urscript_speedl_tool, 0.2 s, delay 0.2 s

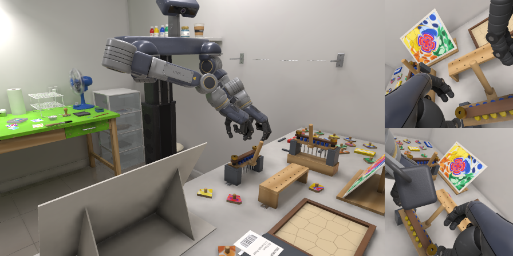R 172 310 904, 6 98 18, 96 -1 -26, 38, tips 15 21 124, 24 73 125, 6 73 125, -10 40 66, -21 39 59. L 271 357 1010, 0 100 0, -87 0 49, 38, tips 15 -20 124, 24 -73 125, 6 -73 125, -10 -40 66, -22 -39 59. Base. Camera 509, 0 29 96, 100 1 0

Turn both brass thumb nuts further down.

speedl(in_tool([-0.003, -0.010, 0.104, -0.01, -0.29, -0.06]), a=5) # right
rq_move(154) # right
set_thumb([0.000, 0.000, 0.000]) # right
set_index([0.000, 0.000, 0.000]) # right
set_middle([0.000, 0.000, 0.000]) # right
set_ring([0.000, 0.000, 0.000]) # right
set_little([0.000, 0.000, 0.000]) # right
speedl(in_tool([0.000, 0.000, 0.000, 0.00, 0.00, 0.00]), a=5) # left
rq_move(153) # left
set_thumb([0.000, 0.000, 0.000]) # left
set_index([0.000, 0.000, 0.000]) # left
set_middle([0.000, 0.000, 0.000]) # left
set_ring([0.000, 0.000, 0.000]) # left
set_little([0.000, 0.000, 0.000]) # left
set_base([0.000, 0.000, 0.00])
